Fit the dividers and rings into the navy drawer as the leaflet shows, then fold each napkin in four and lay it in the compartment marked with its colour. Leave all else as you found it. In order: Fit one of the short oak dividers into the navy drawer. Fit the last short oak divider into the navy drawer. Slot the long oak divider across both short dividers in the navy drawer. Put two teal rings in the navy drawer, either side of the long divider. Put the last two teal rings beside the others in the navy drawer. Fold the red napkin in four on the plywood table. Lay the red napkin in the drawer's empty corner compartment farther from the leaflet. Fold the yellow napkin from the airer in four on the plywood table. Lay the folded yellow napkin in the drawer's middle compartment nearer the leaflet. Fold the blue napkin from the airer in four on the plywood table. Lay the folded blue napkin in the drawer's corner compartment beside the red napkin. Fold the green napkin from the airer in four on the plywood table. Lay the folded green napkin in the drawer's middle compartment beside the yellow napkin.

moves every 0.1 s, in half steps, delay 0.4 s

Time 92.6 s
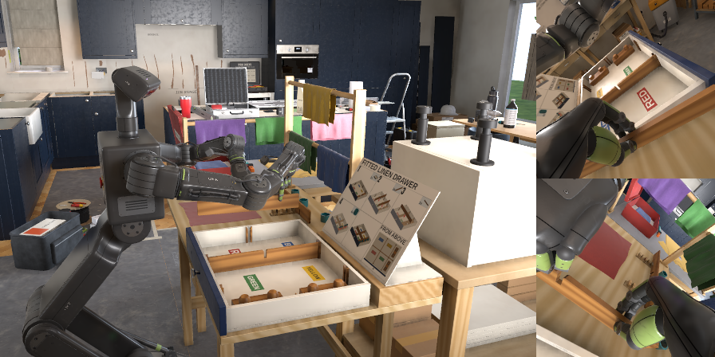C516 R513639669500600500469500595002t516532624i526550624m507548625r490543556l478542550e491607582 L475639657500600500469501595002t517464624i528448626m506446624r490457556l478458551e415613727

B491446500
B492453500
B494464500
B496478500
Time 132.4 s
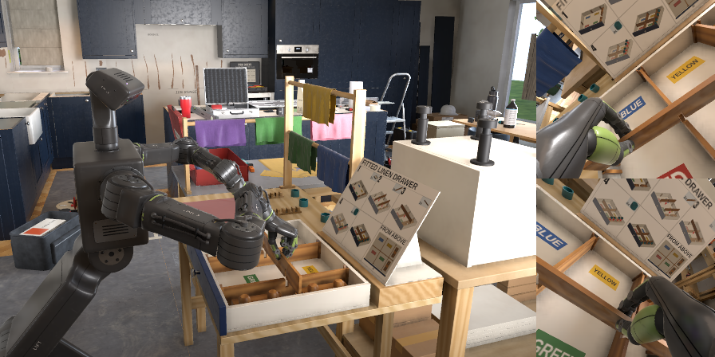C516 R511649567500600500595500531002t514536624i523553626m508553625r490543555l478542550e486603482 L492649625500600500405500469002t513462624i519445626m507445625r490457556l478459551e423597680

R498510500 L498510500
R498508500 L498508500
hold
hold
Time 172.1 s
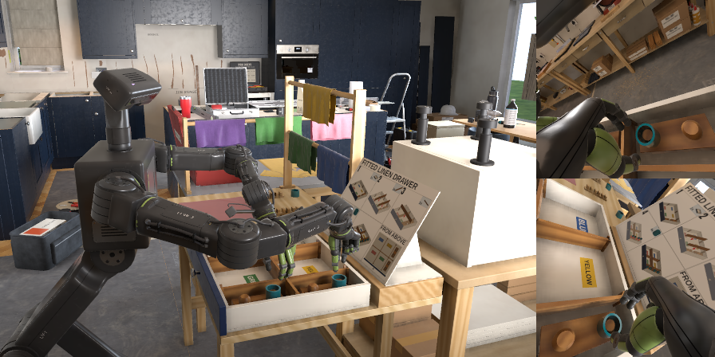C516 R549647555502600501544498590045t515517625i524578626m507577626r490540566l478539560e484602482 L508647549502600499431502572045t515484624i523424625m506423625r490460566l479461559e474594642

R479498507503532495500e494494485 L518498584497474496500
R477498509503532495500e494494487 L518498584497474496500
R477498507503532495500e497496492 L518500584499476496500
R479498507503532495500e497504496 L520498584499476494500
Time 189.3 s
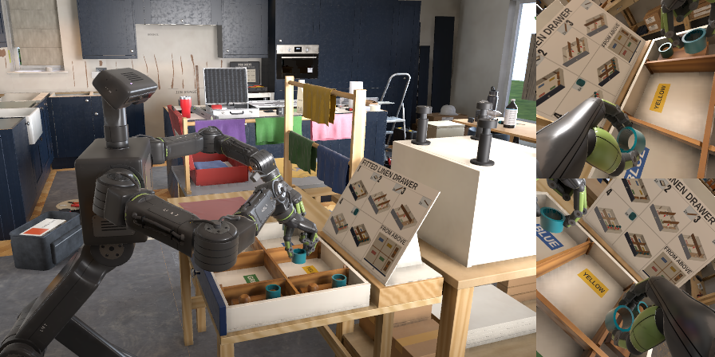C516 R524643554500600500588500547035t515521624i523570626m506571626r490543556l478542551e473601470 L521643614500600500407500537034t515479624i523430625m506429625r490457556l478458551e450588680

hold
hold
hold
hold
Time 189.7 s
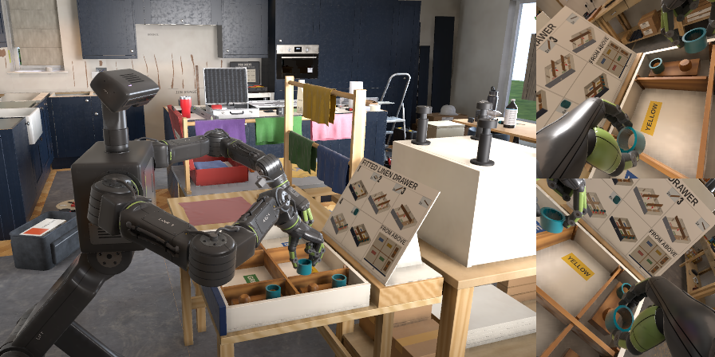C516 R526643546500600500589500546035t515521624i523570626m506571626r490543556l478542551e473601465 L523643605500600500408500539034t514478624i524430625m506428626r490457556l478458551e453588675

hold
hold
hold
R500500500500496500500 L492500489500502500500
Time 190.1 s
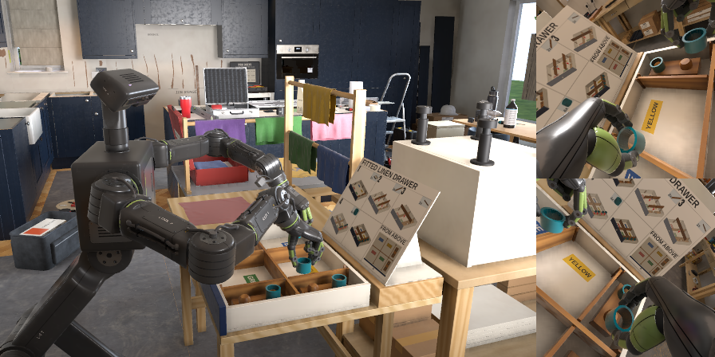C516 R526643546500600500589500546035t515521624i523570626m506571626r490543556l478542551e473601465 L523643605500600500408500539034t514478624i524430625m506428626r490457556l478458551e453588675

R500500500500494500500 L487500478500504500500t502485497
R502500500500490500500 L483502466500506500500
R502502500500488500500 L478502459500508500500
R504502501500484500500 L473502449500512500500
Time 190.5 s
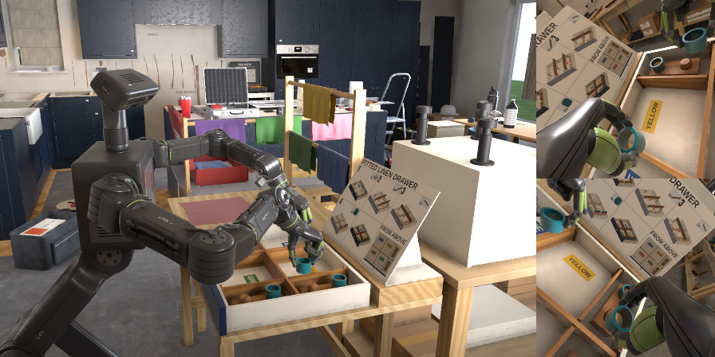C516 R526643546500600500588500547035t515521624i523570626m506571626r490543556l478542551e473601465 L523643605500600500408500539034t514478624i524430625m506428626r490457556l478458551e453588675

R504502501500482500500 L469502442500512500500
R504500501502480498500 L466502434500514500500
R504502501500480498500 L464500430500514500500e524492468
R506502501500478500500 L464500428500514500500
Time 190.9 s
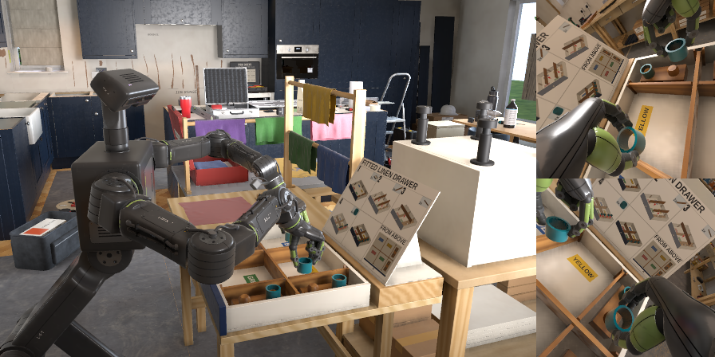C516 R527643547499600500584501554035t515521624i523570626m506571626r490543556l478542551e473601465 L518643596500600500411500545034t515478624i524430625m506428626r490457556l478458551e456589672

R506500501500478500500 L464502430500514500500
R504500501500478500500 L464504430500514500500
R505500503500478500500 L464502430500516500500
R507502503502478500500 L464500430498516500500
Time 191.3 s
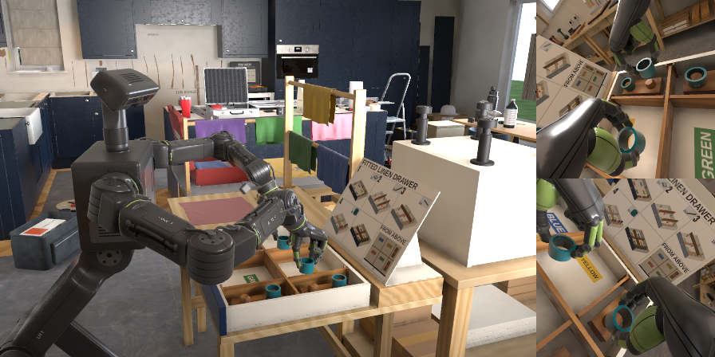C516 R528643547500600500575500567035t515521624i523570626m506571626r490543556l478542551e473600465 L512643581500600500416500554034t515478624i524430625m506428626r490457556l478458551e461588665

R506502501502480500500 L464500430498514498500
R504502501500480500500 L464502430500514498500e525496450
R504500501500478498500 L464502430500514500500
R504500501500478498500 L466500432500514500500
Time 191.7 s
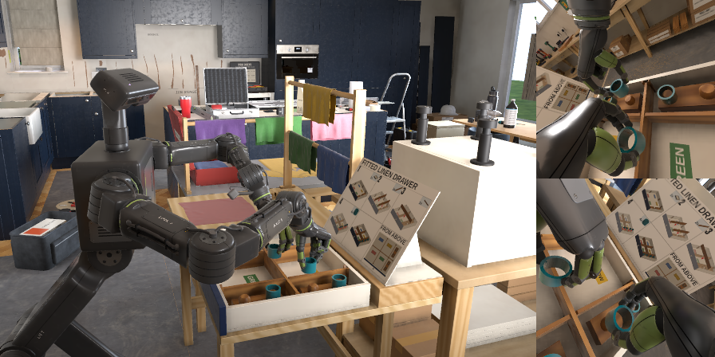C516 R530643547500600501561500579035t515521624i523570626m506571626r490543556l478542551e473601465 L503643565499600500423500564034t515478624i524430625m506428626r490457556l478458551e466589657

R504502501500478500500 L464502430500514500500
R505502503500478500500 L464502430500514500500
R507502503500480500500 L464502432498514500500
R505506503500482500500 L467504436498514498500e512496444
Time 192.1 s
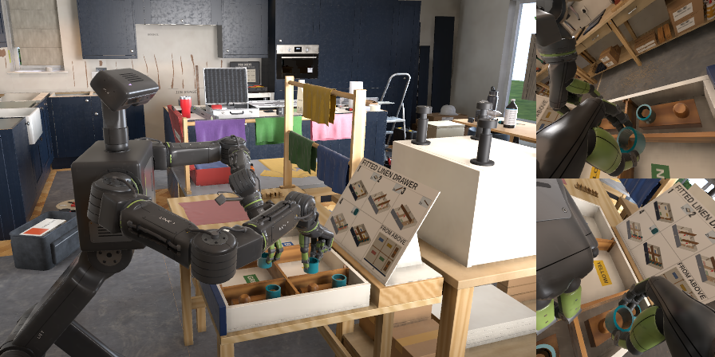C516 R531643547500600500548500588035t515521624i523570626m506571626r490543556l478542551e474601467 L496643549500600500430500572034t515478624i524430625m506428626r490457556l478458551e471589645

R502512502500484500500 L470510446500512498500e509498448
R500524500500488500500e503504506 L475524465
R500532500 L482536484500502500500
R500530502 L489532495
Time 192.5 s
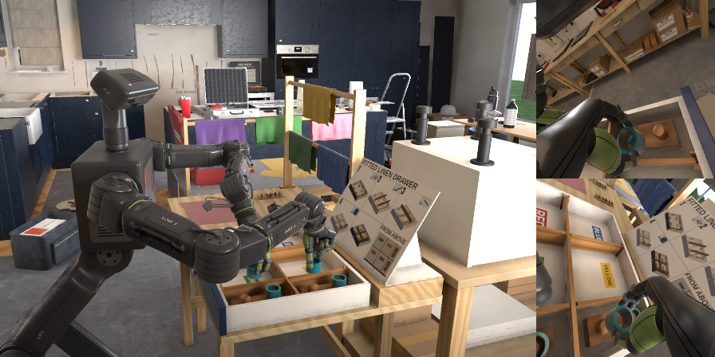C516 R533644548500600500536500593035t515521624i523570626m506571626r490543556l478542551e476603470 L490644537500600500437500578034t515478624i524430625m506428626r490457556l478458551e474589633

R498526502 L492526499
R498516500 L492516499
R498512500 L494512499
R498508500 L496508501
